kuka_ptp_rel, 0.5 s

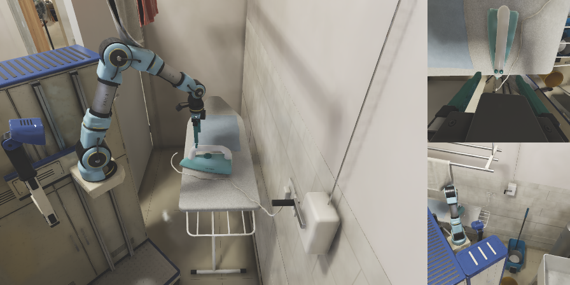R joints 13 19 -5 111 2 50 32, 607 -269 1084, -1 0 -100, -78 -63 0, 80. Torso joints 740. Camera -132 -1097 1846, 58 56 -59, 69 -72 -1

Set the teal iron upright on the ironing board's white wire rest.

PTP_REL {A1 0.11, A2 0.46, A3 0.01, A4 0.22, A5 0.06, A6 -0.48, A7 -0.08}
